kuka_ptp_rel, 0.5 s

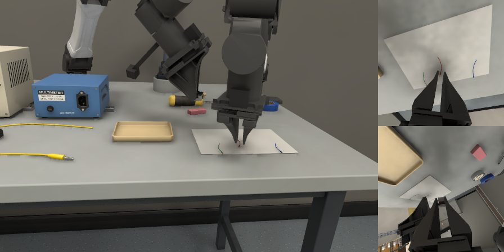R joints 39 40 65 48 57 -26, 408 80 83, -4 66 -75, -95 20 23, 16. L joints 16 58 41 81 90 -3, 494 177 20, 0 0 -100, 34 94 0, 12. Camera 989 62 214, -94 2 -33, 1 100 5

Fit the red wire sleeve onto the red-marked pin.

R: GRIP(12.0)
L: PTP_REL {A1 0.01, A2 2.88, A3 -4.09, A4 2.70, A5 0.00, A6 -0.41}
